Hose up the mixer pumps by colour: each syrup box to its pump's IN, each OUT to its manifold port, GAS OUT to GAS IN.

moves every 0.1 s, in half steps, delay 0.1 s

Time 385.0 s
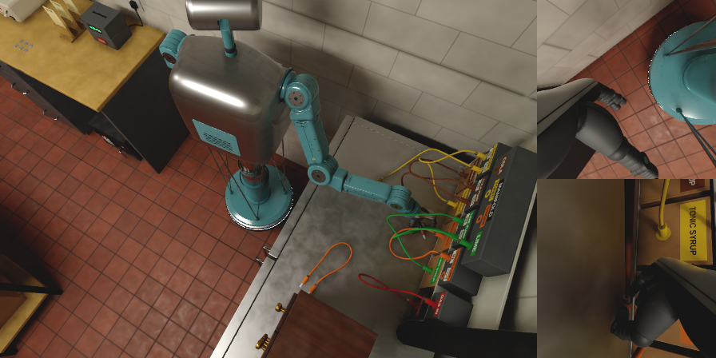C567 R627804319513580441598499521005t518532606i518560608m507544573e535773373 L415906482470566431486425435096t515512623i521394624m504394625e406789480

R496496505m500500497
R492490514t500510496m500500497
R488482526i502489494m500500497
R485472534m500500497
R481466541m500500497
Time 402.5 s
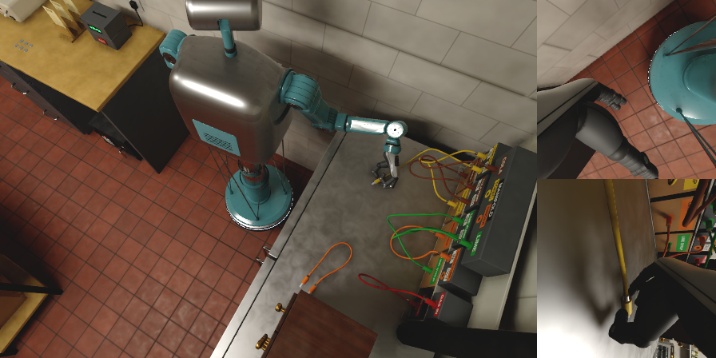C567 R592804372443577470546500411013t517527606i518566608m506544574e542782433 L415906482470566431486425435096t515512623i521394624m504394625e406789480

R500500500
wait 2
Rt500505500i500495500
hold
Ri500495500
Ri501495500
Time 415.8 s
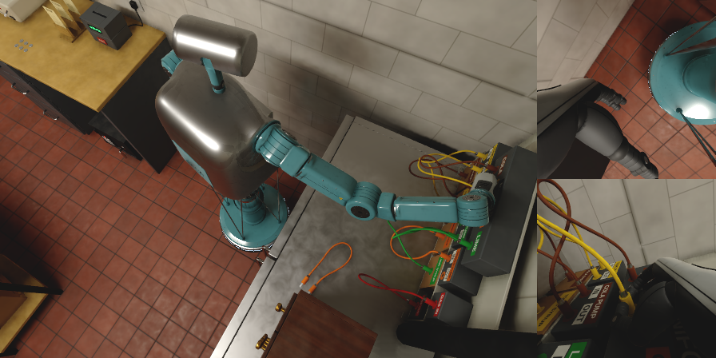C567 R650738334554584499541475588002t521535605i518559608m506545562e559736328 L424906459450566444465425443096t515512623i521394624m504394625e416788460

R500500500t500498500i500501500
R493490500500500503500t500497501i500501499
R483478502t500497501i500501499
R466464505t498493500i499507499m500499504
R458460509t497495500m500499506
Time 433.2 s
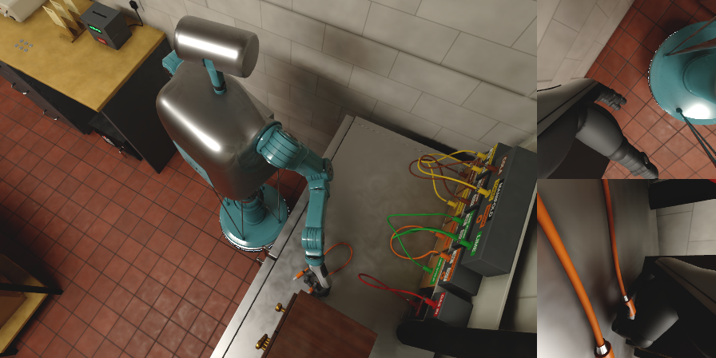C567 R521805269457579456571499429003t517534605i518559607m507544570e532780374 L424906458450566444466425443096t515512623i521394624m504394625e415789460

R500474500t501511495i502488494m500500497
R500462500t501506497i502492496m500500497
R500456500500502500500t500504498i501494497m500500497
R500456500m500500497
R500472500
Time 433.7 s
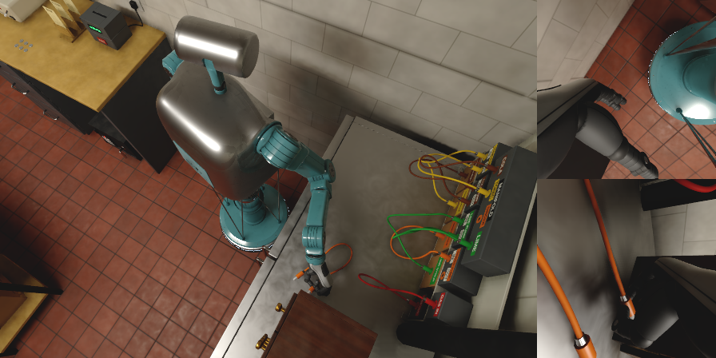C567 R521797269457579457570500429003t518533606i518559608m507544565e535779371 L424906458450566444466425443096t515512623i521394624m504394625e415789460

Rm500501498
hold
R500500500
R503498500500500497500
R520492503499500484500
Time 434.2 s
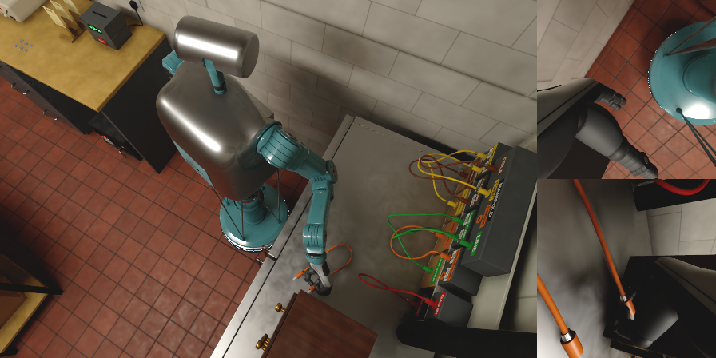C567 R521794269457579457570499429004t518533606i518559608m507545563e535778371 L424906458450566444466425443096t515512623i521394624m504394625e415789460

R539486505499500472500
R548480506498494466500
R546478505497488465500
R542478504494484465500
R539476505493484467500e497502500
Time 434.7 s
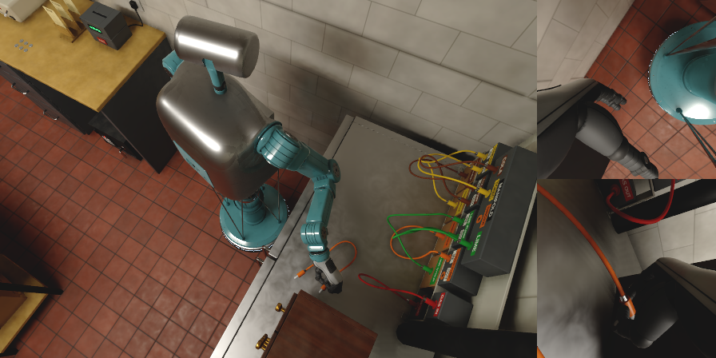C567 R532790270481586453571479433004t518533606i518559608m507545563e537777371 L424906458450566444466425443096t515512623i521394624m504394625e415789460

R539474505491482468500e497502500
R540470503490482467500
R539468505489482469500
R539466505487480470500
R540462503486480472500t500505497i501493496
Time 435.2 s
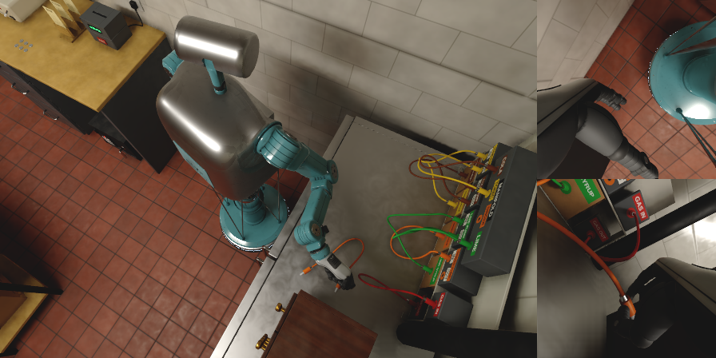C567 R545781271518581444571450450004t518533606i518559608m507545563e535779371 L424906458450566444466425443096t515512623i521394624m504394625e415789460

R540460500483478472500
R540456500481476476500e490508487
R539454502480476480500e492506484
R539448502478474483500e490508477
R539446502478472486500e489508469
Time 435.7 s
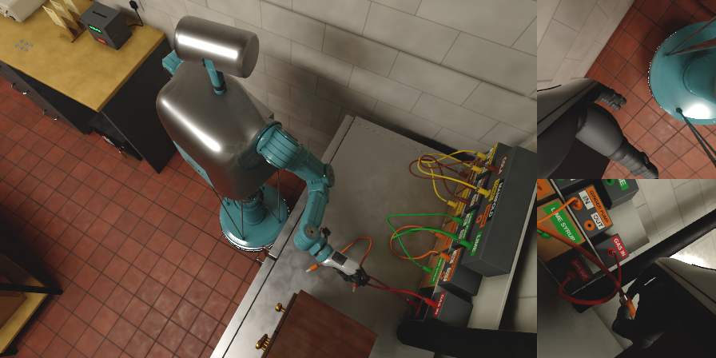C567 R556770271543566438567431473003t517534606i518559608m507545563e532780368 L424906458450566444466425443096t515512623i521394624m504394625e415789460

R536442502476472492500e489508459
R533440503475472496500e487506450
R532440504477470500500e486504442
R531440506480470507500e487498435
R530444510482470511500e488494430
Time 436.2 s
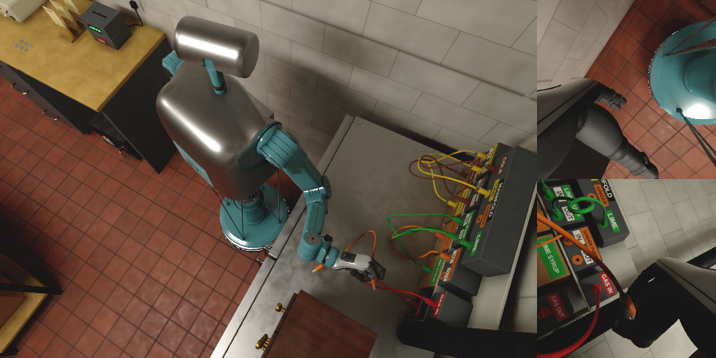C567 R567752272563551441568427510003t517534606i518559608m507545563e528782353 L424906458450566444466425443096t515512623i521394624m504394625e415789460

R529448515482470514500e489492432
R530460523484470515500e489490442
R533474530484470518500e489490454
R533496535487472520500t501505498
R533512535489472522500
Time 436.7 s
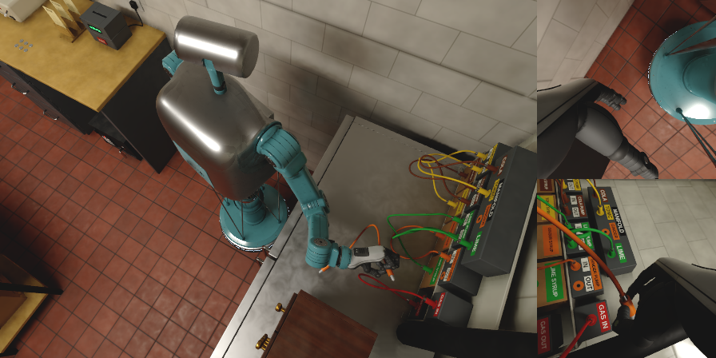C567 R575743278569552450571440537003t517534606i518559608m507545563e526780341 L424906458450566444466425443096t515512623i521394624m504394625e415789460

R531522531490472523500
R531526526492472524500
R530526520493474525500
R532526517495474526500e485486456
R533528513497474528500e477482447
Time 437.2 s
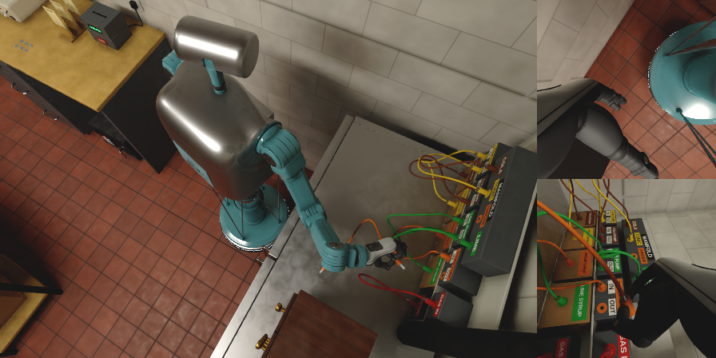C567 R584751286566566464570462560004t518533606i518559608m507545563e521777331 L424906458450566444466425443096t515512623i521394624m504394625e415789460

R534528508497474528500e475474441
R536526505498474529500i502492495e481466438
R539526502499474527500
R540524497501476528500t500506498e513454450
R541524496501476528500t500508497i501491495e513444447
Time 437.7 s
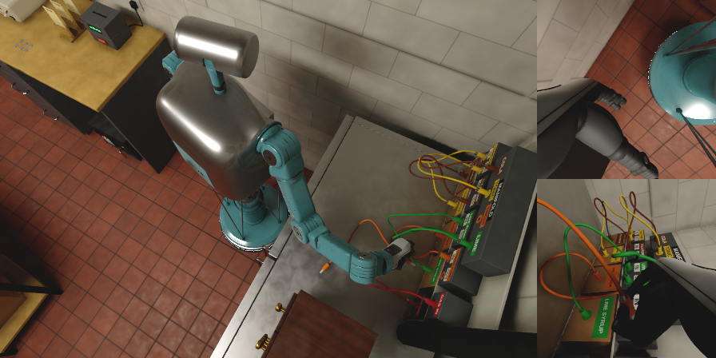C567 R594758287554582478561480577004t518533606i519559607m507545563e519768316 L424906458450566444466425443096t515512623i521394624m504394625e415789460

R548526489500474523500t501509496i502489494e523440453
R556528482504472515500t501511495i502488493
R560526480504480508500t502512494i503487492
R556520479500492503500t501514493i502486491
R534512485
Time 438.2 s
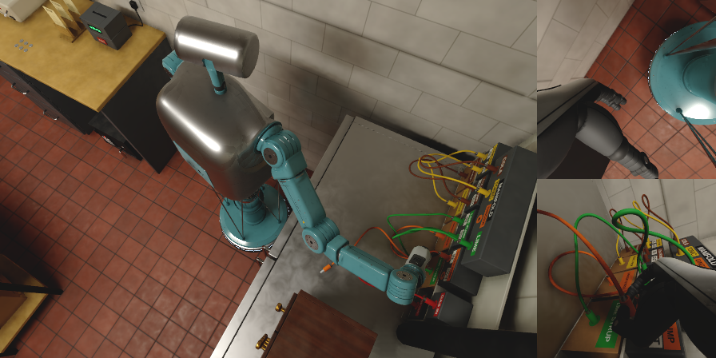C567 R608766284545588489548486587003t518534606i518559607m507545563e528753307 L424906458450566444466425443096t515512623i521394624m504394625e415789460

R510504493
Rt502511495i501487492
Rt502507497i499491494
Rt502504499i499493496
hold
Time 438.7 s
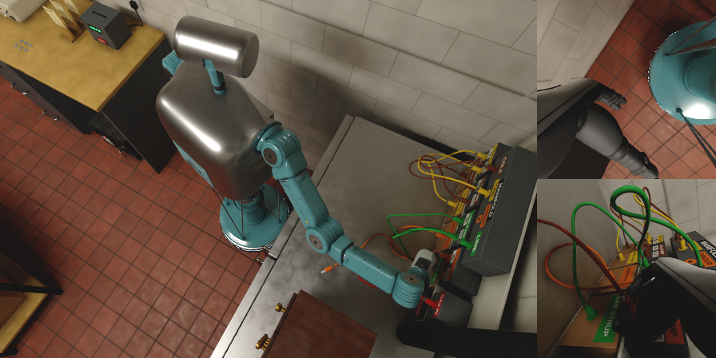C567 R609766283546588489548486587003t518534606i518559608m507545563e529752307 L424906458450566444466425443096t515512623i521394624m504394625e415789460

hold
R503500500
R512500494505502506500
R524500488508506513500
R524500488
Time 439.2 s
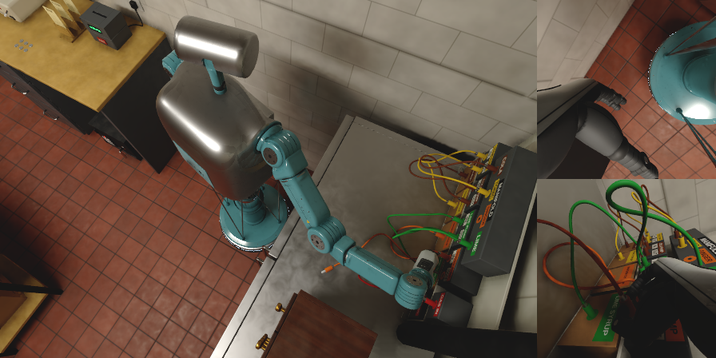C567 R611766281541590491550486585004t518533606i518559608m507545563e532748306 L424906458450566444466425443096t515512623i521394624m504394625e415789460

R517500490502502504500
R512498491
R510498493
R509500494
R509502494t500506497
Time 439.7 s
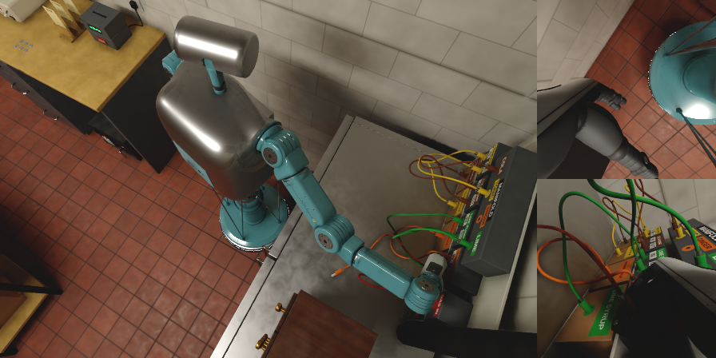C567 R614766280540591491551486585004t519533606i518559608m507545563e536742306 L424906459450566444466425443096t515512623i521394624m504394625e415789460

R509502494t500508496i502491494
Rt500509496i502489494
Rt500511495i503488493
Rt500512495i503487493
Rt500516492i502484490
